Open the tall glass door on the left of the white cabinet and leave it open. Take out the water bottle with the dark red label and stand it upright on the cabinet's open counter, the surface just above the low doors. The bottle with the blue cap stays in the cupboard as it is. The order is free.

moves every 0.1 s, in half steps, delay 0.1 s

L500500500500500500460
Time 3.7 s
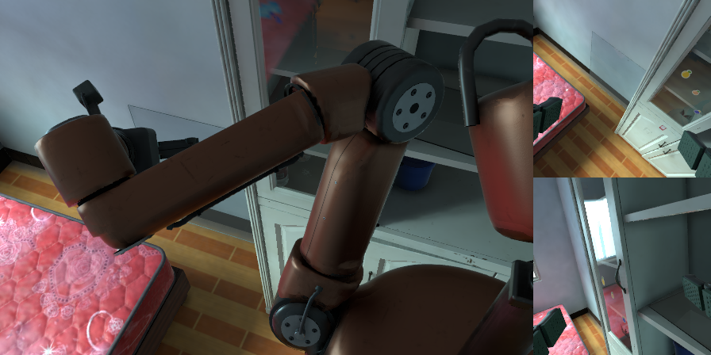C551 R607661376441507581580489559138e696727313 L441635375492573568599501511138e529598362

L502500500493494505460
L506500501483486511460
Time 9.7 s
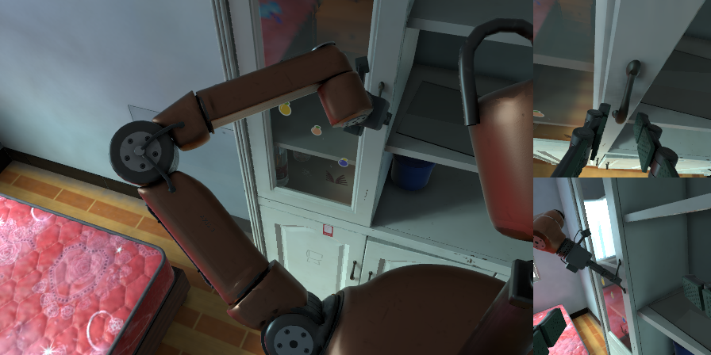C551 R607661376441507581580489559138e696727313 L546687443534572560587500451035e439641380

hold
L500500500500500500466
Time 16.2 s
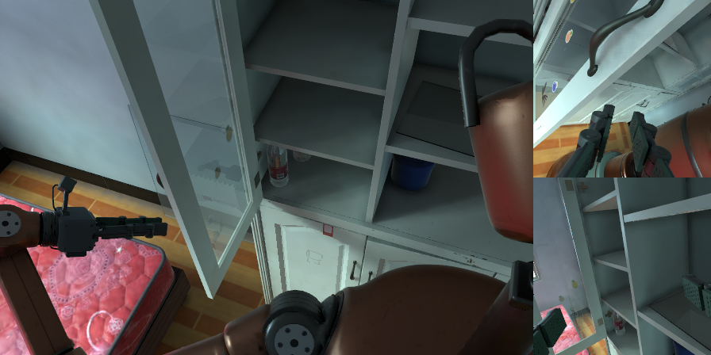C551 R607661376441507581580489559138e696727313 L431697377586543527549442435024e411718298

L597534469433504415500
L598536493437498414500
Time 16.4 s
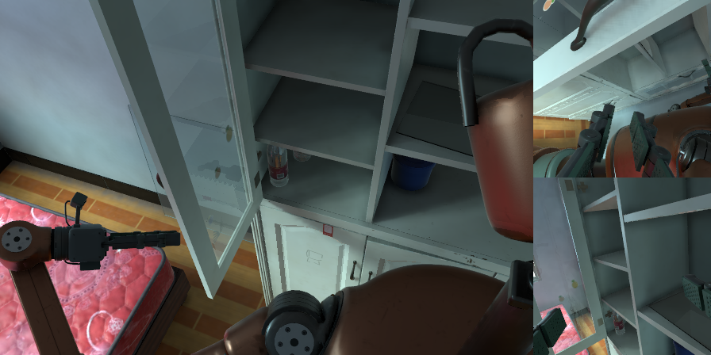C551 R607661376441507581580489559138e696727313 L438700374594527520533422448024e414723293

L595540513440492413540
L589546530446478414540
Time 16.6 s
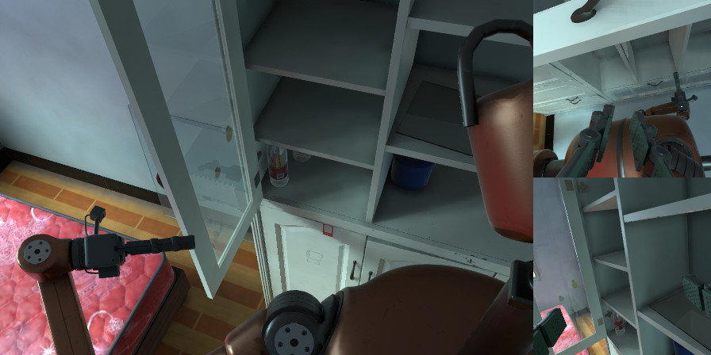C551 R607661376441507581580489559138e696727313 L446703374598507519514408462024e419729289

L582550545447466416540
L569556557452450423540e628588404
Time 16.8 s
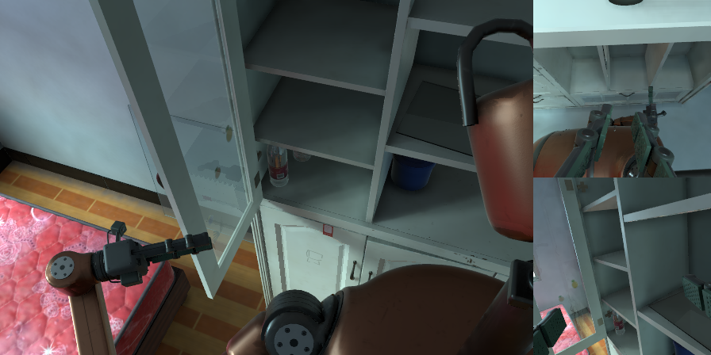C551 R607661376441507581580489559138e696727313 L453707377596488526494403477036e426737283

L559562565456438431540e649578396
L549570575460424442535e669570395
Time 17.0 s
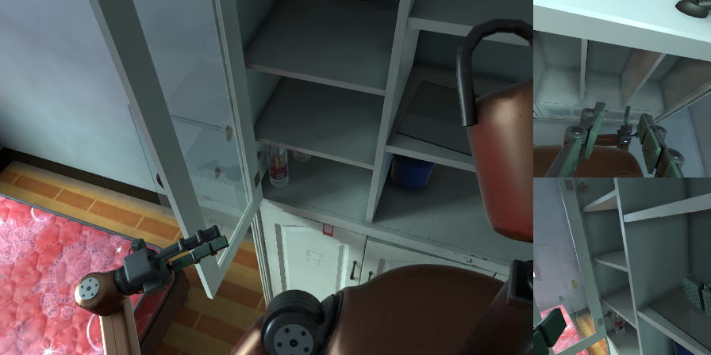C551 R607661376441507581580489559138e696727313 L458711382587474542477404487053e437744276

L543578582462416452500
L538586593460410466500
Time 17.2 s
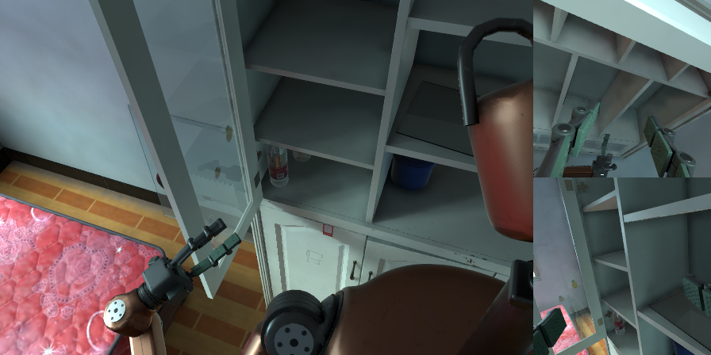C551 R607661376441507581580489559138e696727313 L462717388571467562465407491071e451749268

L538590603460408479500
L537594609460412495500
